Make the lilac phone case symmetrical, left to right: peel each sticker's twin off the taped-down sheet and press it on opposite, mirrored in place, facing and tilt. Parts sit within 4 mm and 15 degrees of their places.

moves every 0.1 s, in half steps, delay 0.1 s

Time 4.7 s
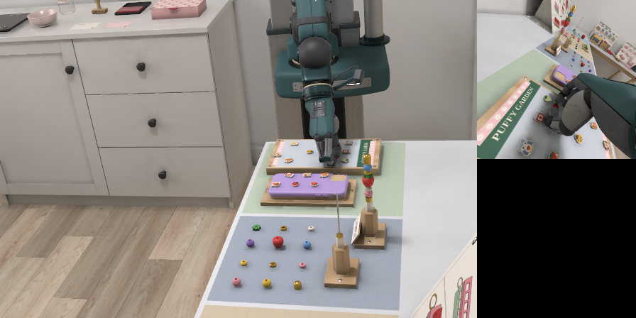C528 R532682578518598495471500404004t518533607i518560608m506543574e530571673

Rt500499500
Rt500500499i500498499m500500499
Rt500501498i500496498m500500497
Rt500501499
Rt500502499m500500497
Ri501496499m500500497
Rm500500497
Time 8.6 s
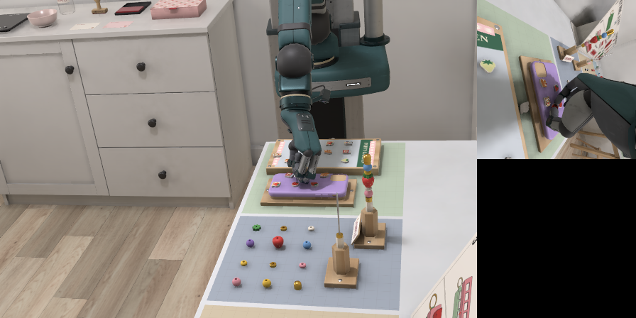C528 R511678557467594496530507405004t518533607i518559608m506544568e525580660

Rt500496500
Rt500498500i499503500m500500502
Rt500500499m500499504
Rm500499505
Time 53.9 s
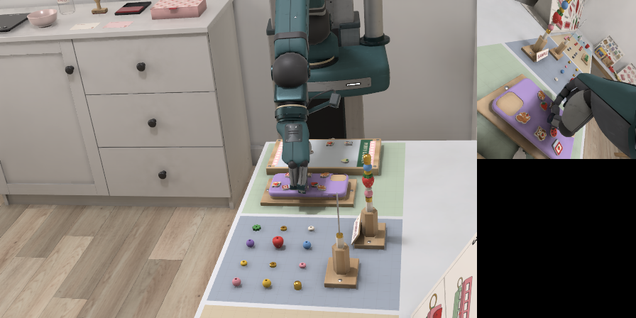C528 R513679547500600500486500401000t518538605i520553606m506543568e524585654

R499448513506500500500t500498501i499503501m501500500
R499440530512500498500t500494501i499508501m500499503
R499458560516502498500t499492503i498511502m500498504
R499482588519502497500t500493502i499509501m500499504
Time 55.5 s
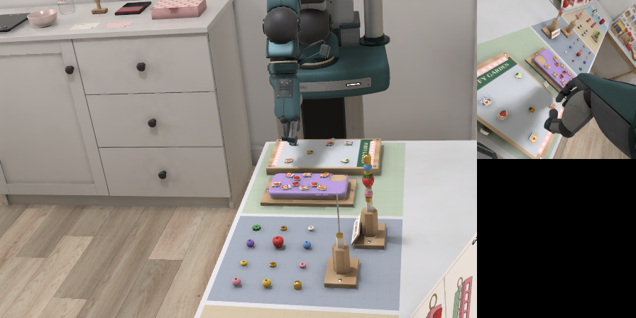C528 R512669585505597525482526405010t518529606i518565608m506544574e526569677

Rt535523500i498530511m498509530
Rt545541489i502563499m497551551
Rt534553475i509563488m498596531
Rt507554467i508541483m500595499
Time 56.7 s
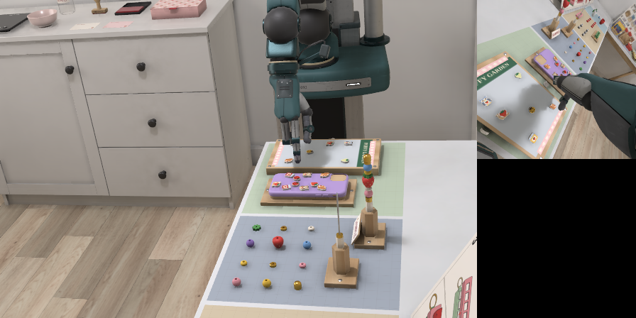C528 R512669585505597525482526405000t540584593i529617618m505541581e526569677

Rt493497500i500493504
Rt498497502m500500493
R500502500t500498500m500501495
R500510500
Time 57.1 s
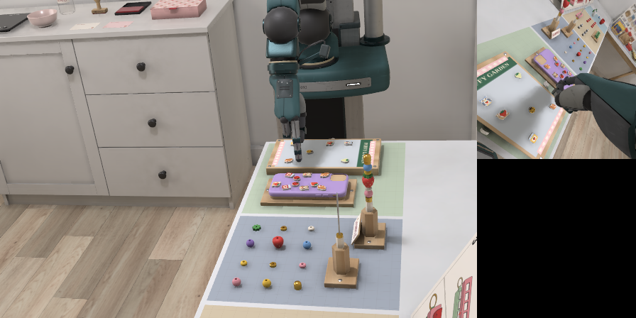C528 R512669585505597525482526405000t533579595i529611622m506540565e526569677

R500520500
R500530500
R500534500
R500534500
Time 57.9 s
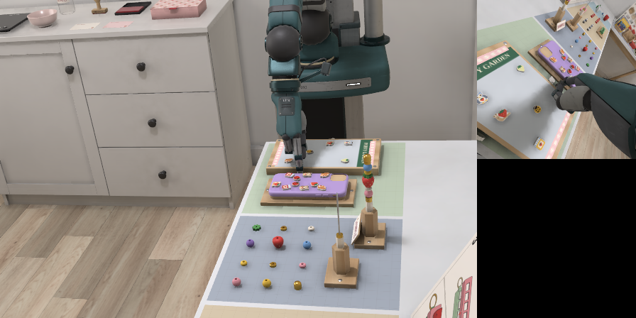C528 R513679585505597525482526405000t533578594i529610622m506540564e525572672

R512502496
R519500495500496500500
R526500493500494500500i500500499
R533500492500492500500
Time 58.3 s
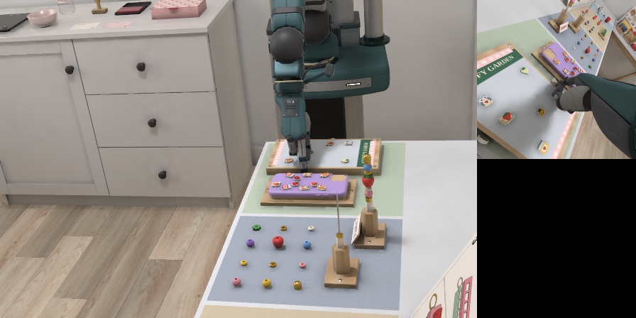C528 R516679584504597525485526405000t533578594i529610622m506540564e526572672

R536500491500492500500
R539500490500492500500
R541500491500492500500
R541500489500490500500
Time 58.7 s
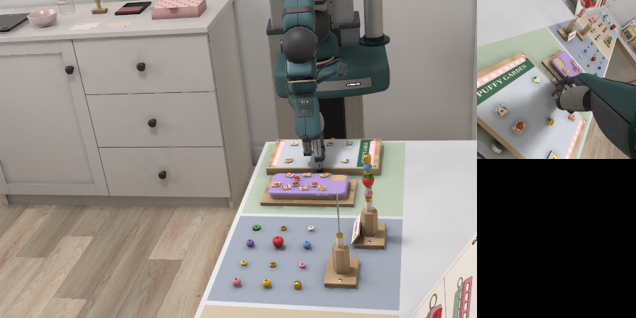C528 R524679583502597526491526404000t533578594i529610621m506540564e528572671

R541500489500490500500i500500501
R539500490500492500500
R538500492500494500500
R533500492500494500500
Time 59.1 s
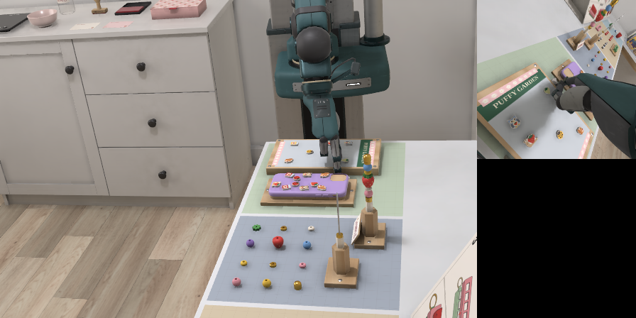C528 R531679580501597526497526403000t533578594i529610622m506540564e530573669

R531500493500494500500i500501499
R522500494500496500500
R517500496500496500500i500500499
Ri500499500
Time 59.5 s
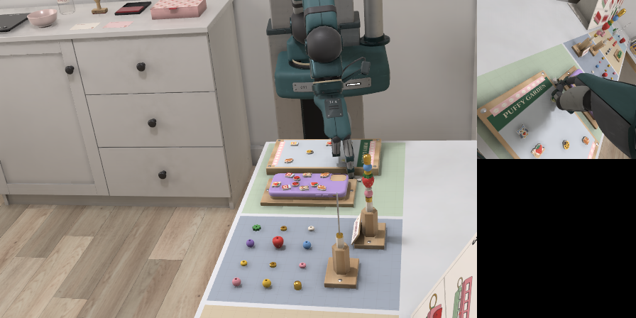C528 R536679579500597526500526403000t533578594i529611621m506540564e532574668

hold
hold
R503500503
R509500506
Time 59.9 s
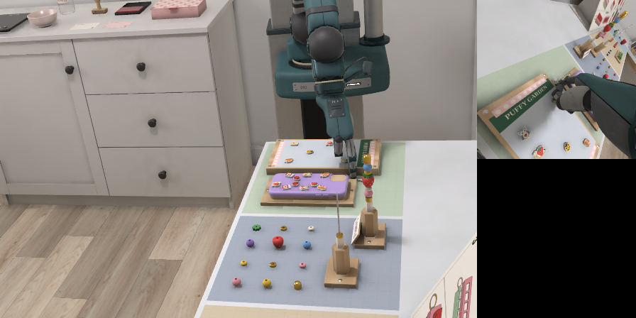C528 R537679579500597526501526403000t533578594i529610621m506540564e532574668

R511500505500498500500
R513500501500496500500
R513500495
R514500493500498500500
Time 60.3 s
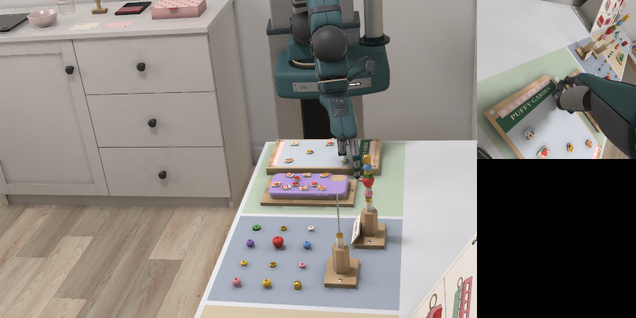C528 R539679580499597526502526403000t533578594i529610621m506540564e533574668

R513500490500498500500
R513500490500498500500
R511500489500498500500
R509500489500498500500
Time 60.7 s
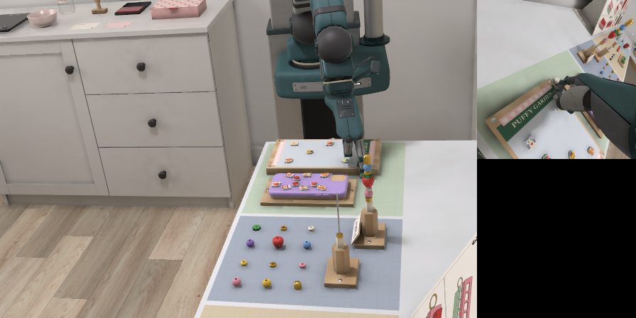C528 R541679577499597526504526403000t533578594i529610621m506540564e534575667

R507500488
R508500486500498500500
R508500486
R509500489500498500500
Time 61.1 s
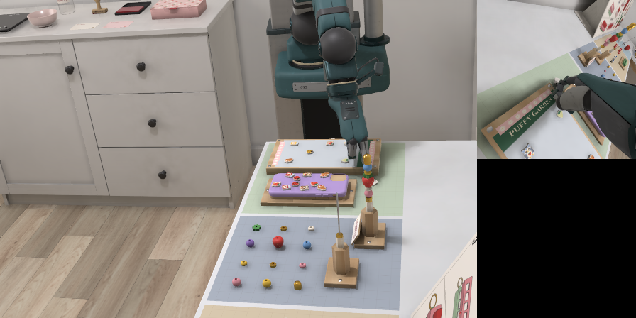C528 R543679575499597526505526404000t533578594i529610621m506540564e534576665

R509500489
R506500490
hold
R501500498
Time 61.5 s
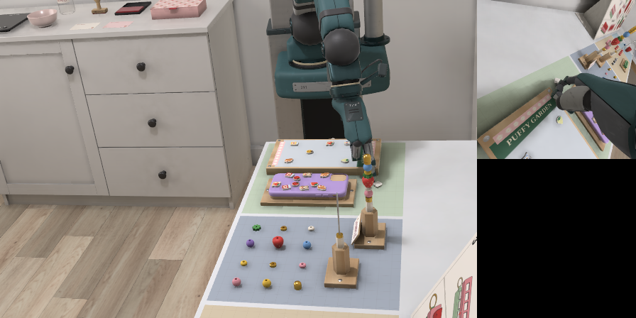C528 R544679573499597526506526404000t533578594i529610621m506540564e535577663

hold
hold
R497490503
R495480507
R496468509
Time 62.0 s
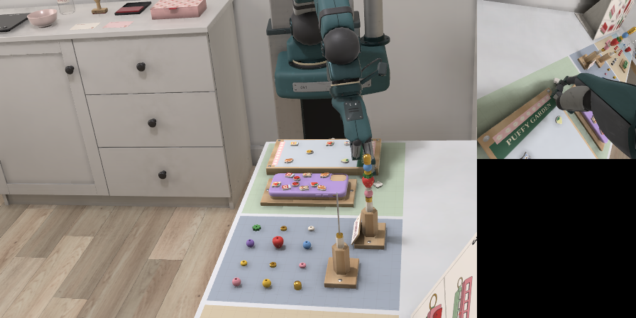C528 R544677573499597526506526403000t533578594i529610621m506540564e535576665

R497462514
R493470532500502500500t499500500
R488482556498504499500
R484492576496506498500
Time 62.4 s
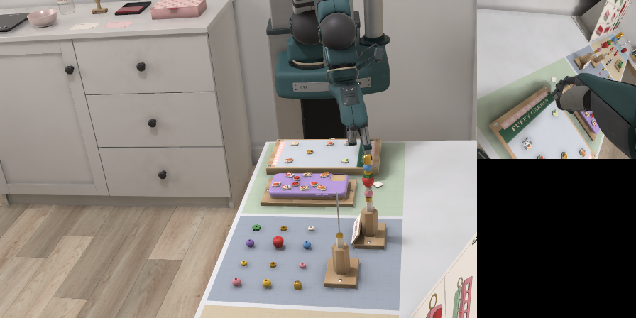C528 R542672580499597525504525403000t533579594i529610621m506540564e534572672

R482496586494508498500
R479498595493510497500
R476500602493512497500
R477500605493514497500
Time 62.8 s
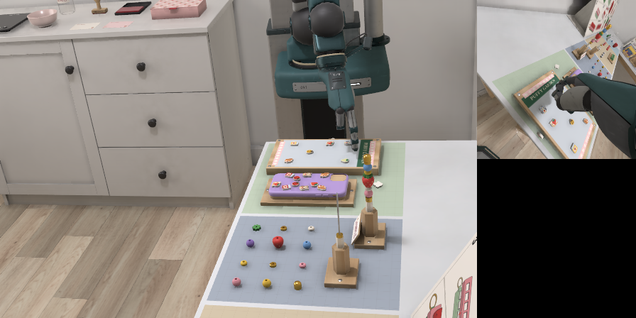C528 R538671599503598519498519402000t532579594i529610621m506540564e532565691

R478500601493514497500
R479500593494512498500
R481504583498508499500
R485516563500506500500
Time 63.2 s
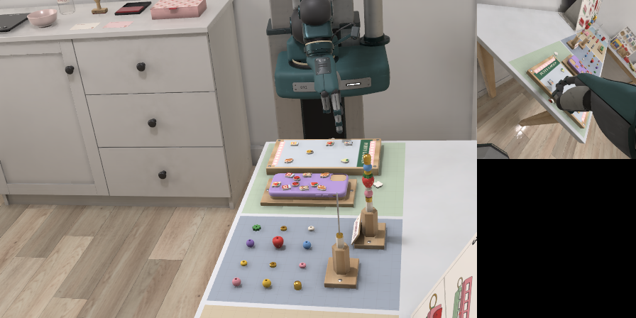C528 R535672619506599514490514402000t532579594i529610621m506540564e532562710

R489530543
R494536521
R497536507
R497530501
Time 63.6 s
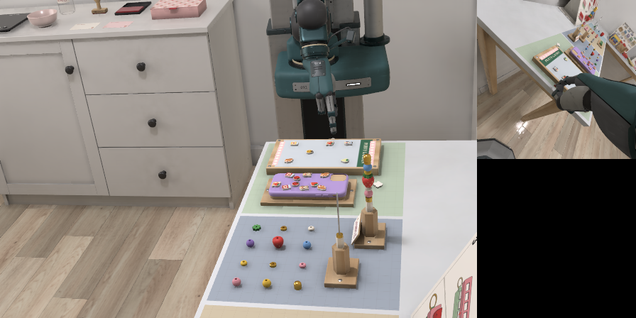C528 R533678625506599514488514402000t532579594i529610621m506540564e532562710

R498522499
R500510500
hold
hold
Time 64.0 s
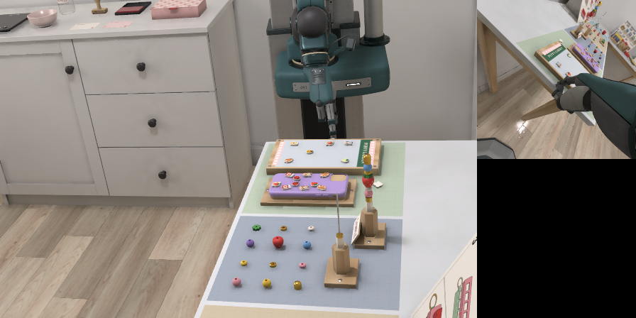C528 R533681625506599514488515402000t532579594i529610621m506540564e532562708

hold
R499500497500502500500
R498500495498502499500
R499502493
R500502494498502499500
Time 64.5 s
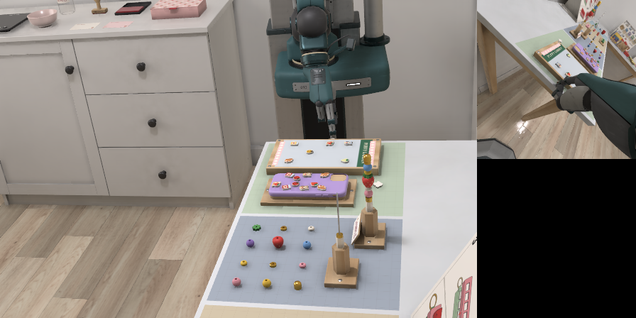C528 R533681624507599513488514402000t532579594i529610621m506540564e532562707

R500500494
R500500496498502499500
R500500496
R500500496
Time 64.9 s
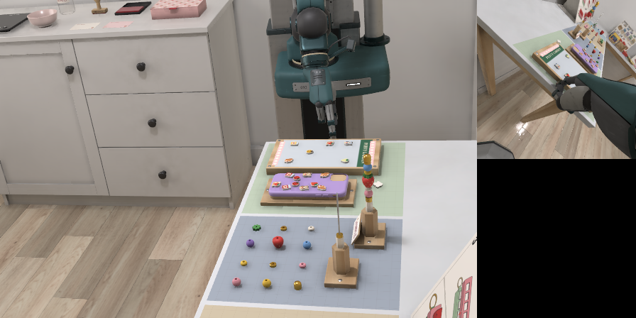C528 R533681623507599512487513402000t532579594i529610621m506540564e532562706

R498500495498500499500
hold
hold
hold
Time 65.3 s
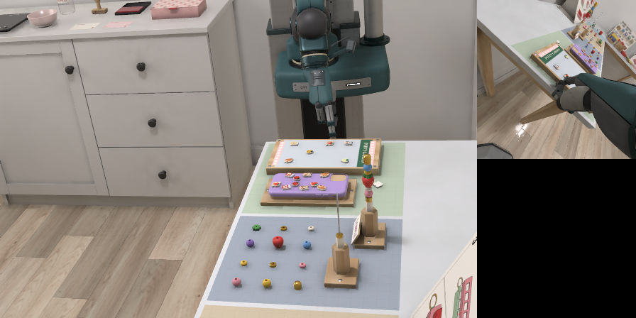C528 R533681622507599511486512402000t532579594i529609621m506540564e532562706

R499498502
R496498505500502500500i500501500
R491500507500504500500
R485500505500504500500
R483500504500504500500
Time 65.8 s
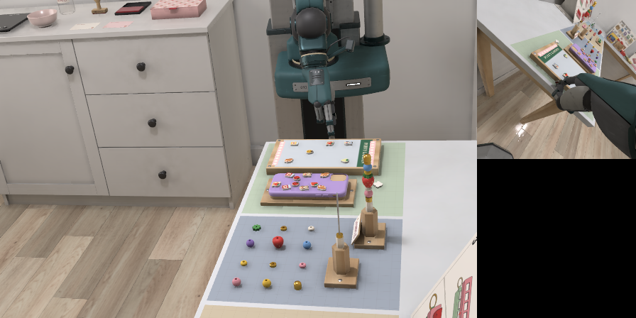C528 R532681623508599511485512402000t532579594i529610621m506540564e532562707

R482500501498506499500
R486500497
R491502494
R498502495
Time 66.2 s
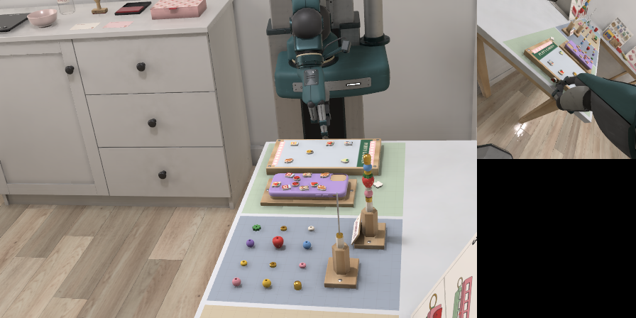C528 R529681623508599510482511402000t532579594i529610621m506540564e532562706

R503502497
R509500499498500499500
R512500498
R514500497499500497500
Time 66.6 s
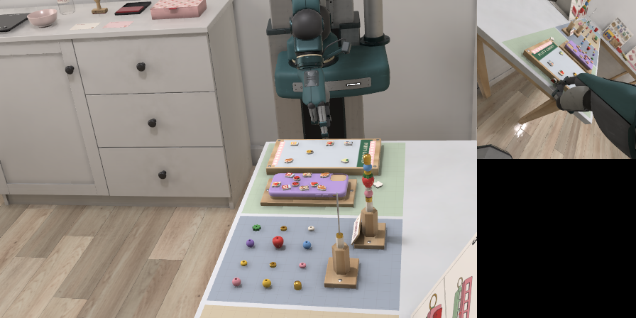C528 R530681622509599509482511402000t532579594i529610621m506540564e532562706

R514500497499500497500
R515500495499500497500
R514502497
R512502496
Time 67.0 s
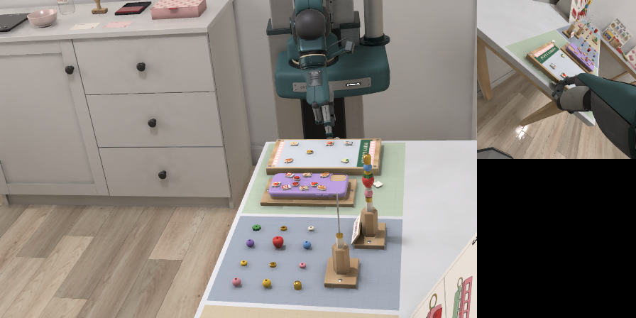C528 R533682621510599509482511402000t532579594i529610621m506540564e532562706

R512500498499498497500
hold
R504498500500500500500
R500500500
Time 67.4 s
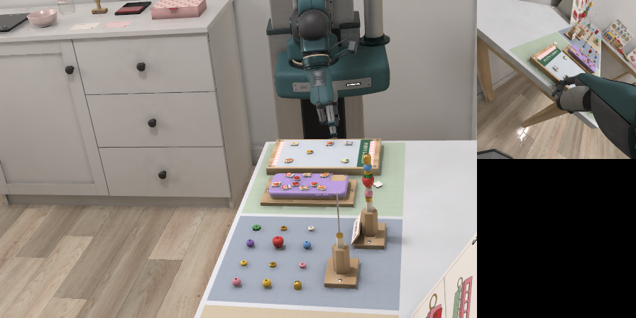C528 R534682621511599509483510402000t532579594i529610621m506540564e532562705

hold
hold
R496496500
R492492503502500501500
R489490506506500502500
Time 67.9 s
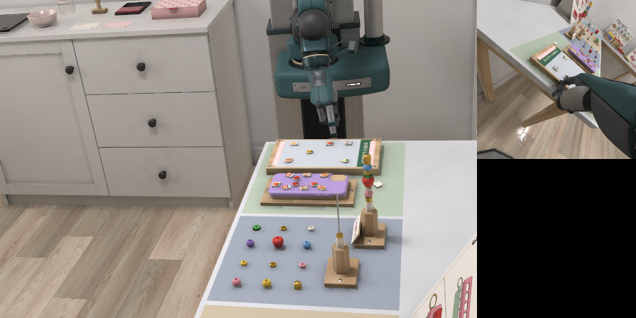C528 R534681621511599509482511402000t532579594i529610621m506540564e532562706

R486492507512500503500
R489492511517500500500
R494494515517500500500
R500498515513500499500
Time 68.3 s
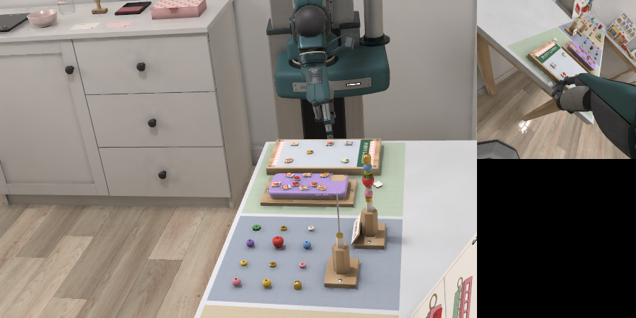C528 R532679624510598518482519403000t532579594i529610621m506540564e532562707

R505502513
R509502504503500499500
R511500494
R513500488501500498500
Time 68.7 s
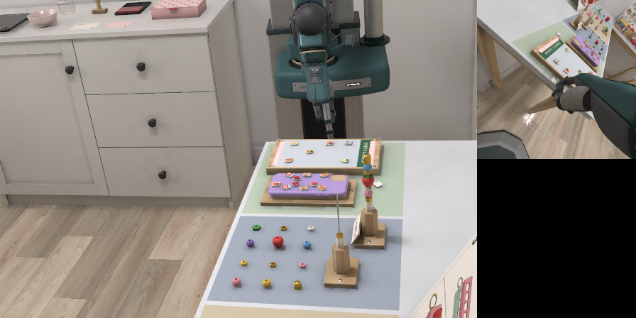C528 R533679625511597522483524404000t532579594i529610621m506540564e532562707

R513500488
R513500490501500498500
R511500494
R508500497
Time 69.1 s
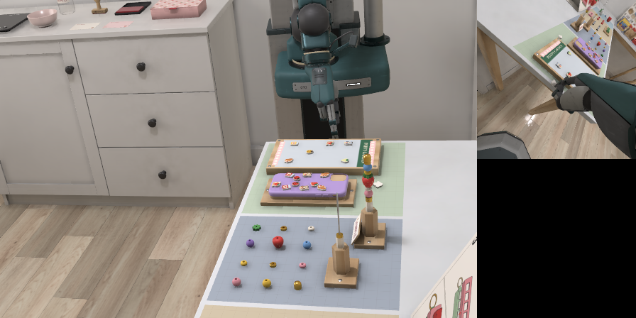C528 R535679623512597523483525405000t532579594i529610621m506540564e532562705

hold
hold
hold
hold
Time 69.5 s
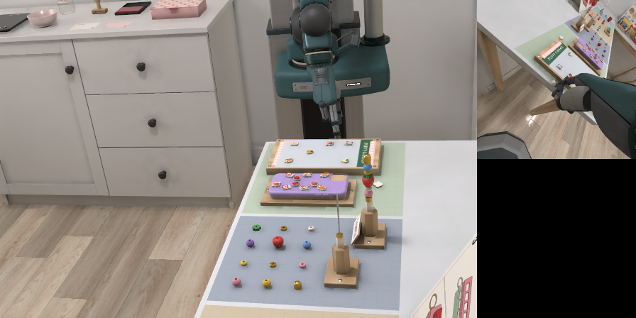C528 R536679623512597523483525405000t532579594i529610621m506540564e532562704

hold
R499500502
R496500505
R496500509
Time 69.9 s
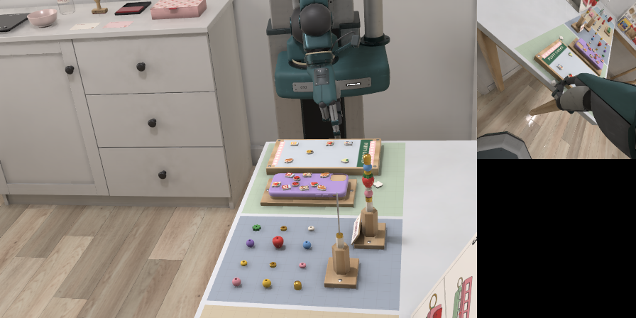C528 R536679623512597523483524405000t532579594i529610621m506540564e532562705

R499500513
R504500510
R508500507
R507500503
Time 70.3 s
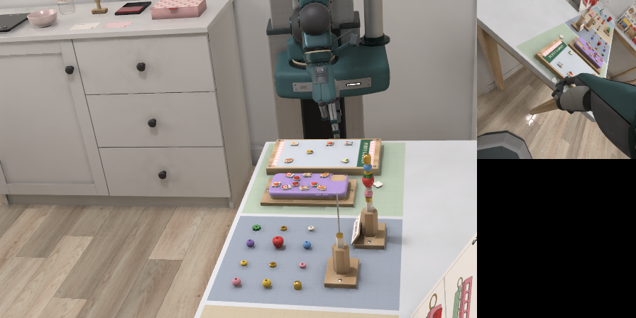C528 R536679625512597522483524405000t532579594i529610621m506540564e532562707

R508500497500500500500
R507500492
R507500492500500500500
R506500491
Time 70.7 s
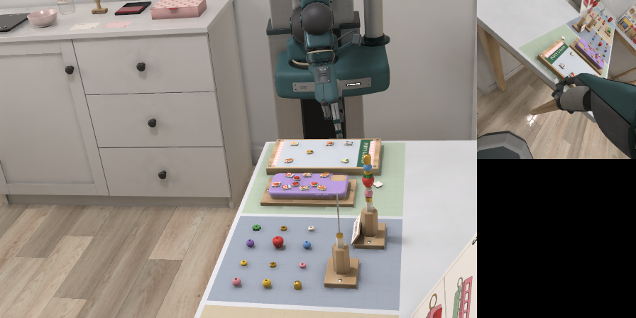C528 R538680625513597523483524404000t532579594i529610621m506540564e532562706

R506500491498500499500
R506500491
R504500495
R503500497
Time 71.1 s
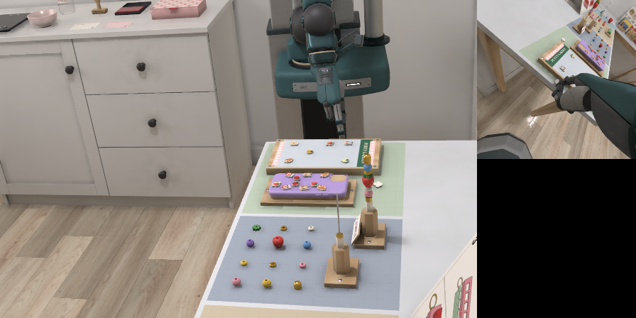C528 R539680623513597522484524404000t532579594i529609622m506540564e532562705

hold
hold
Ri500502499
hold
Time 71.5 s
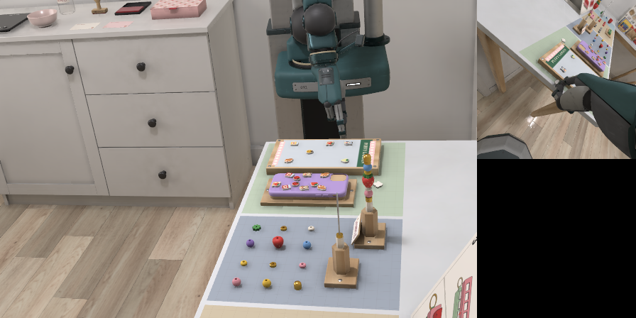C528 R539680623513597522484524404000t532579594i529609622m506540564e532562704

R497500503
R493498506
R490498504i500502499
R487500501502500501500i500500501
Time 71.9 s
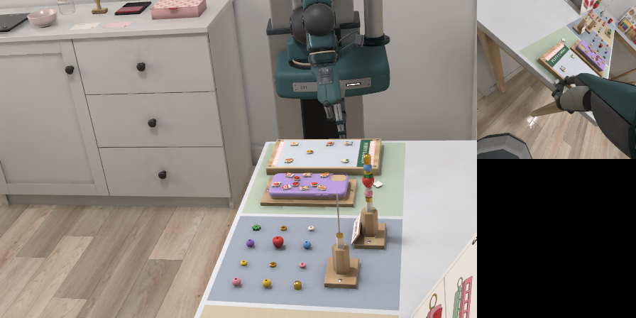C528 R538679624513597522484524404000t532579594i529610621m506540564e532562705

R487500495i500499501
R490500492
R497500492500500500500i500499500
R501500492
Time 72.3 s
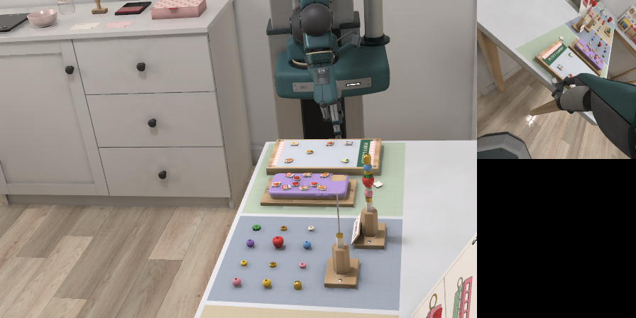C528 R536679623512597523483524405000t532579594i529610622m506540564e532562704

R507500494
R510502496
R514500497499500497500
R517500496
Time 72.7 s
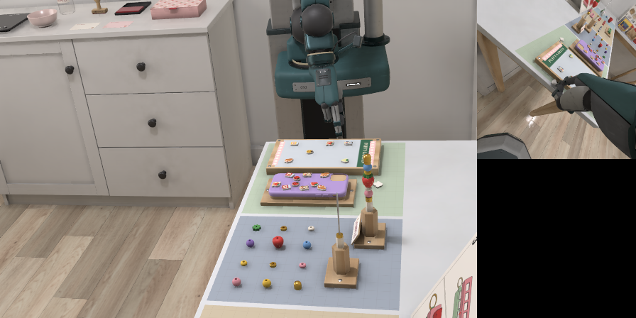C528 R538680621513597523484524404000t532579594i529610622m506540564e532562703

R517500496499500497500
R519500495
R524500495499500497500
R526500495500500496500
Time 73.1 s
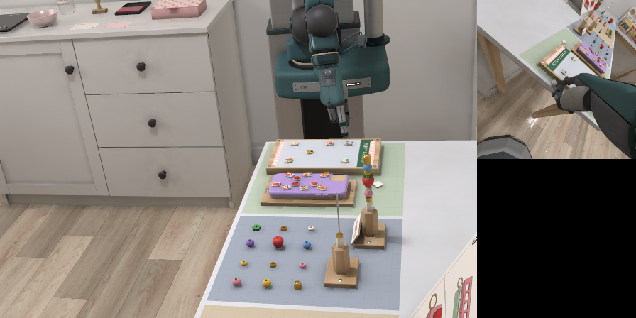C528 R541680620514597522484524404000t532579594i529610622m506540564e532563702

R528500494
R530500495500500496500
R531502493
R531502493500500496500
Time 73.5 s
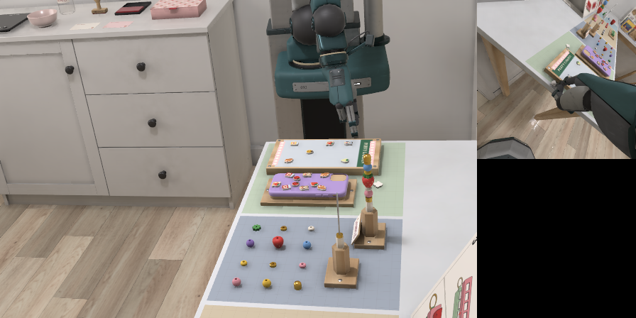C528 R547680619517596522484524404000t532579594i529610622m506540564e533563700

R531500493499498497500
R530498495499494497500
R526500493500494500500
R525500493500494500500
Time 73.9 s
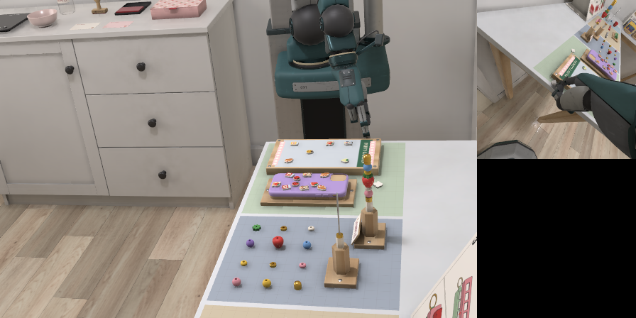C528 R553680618517596522487524404000t532579594i529610622m506540564e534563699

R522500494500494500500
R519500495
R517500496500496500500
R512500496
